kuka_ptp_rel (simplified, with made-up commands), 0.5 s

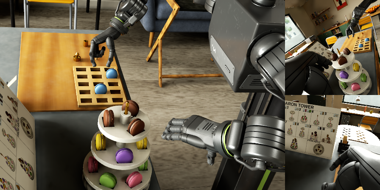R joints 91 60 -101 132 47 -50 105, 464 -101 197, 1 54 -84, 99 -9 -5, 17, tips 12 18 104, 13 60 106, 5 37 62, -8 34 55, -17 33 50. L joints -49 69 70 114 128 -80 -34, 336 375 298, -3 -36 -93, -66 71 -25, 81, tips 13 10 103, 18 -89 104, 3 -90 105, -11 -90 102, -24 -88 86. Torso joints 770. Base. Camera 616 906 804, -24 -79 -57, -97 19 14

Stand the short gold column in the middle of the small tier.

R: PTP_REL {A1 -2.05, A2 19.58, A3 -2.97, A4 -6.47, A5 11.89, A6 10.89, A7 -27.15}
R: GRIP(17.0)
L: PTP_REL {A1 -0.01, A2 0.11, A3 -0.09, A4 -0.07, A5 0.00, A6 0.08, A7 -0.02}
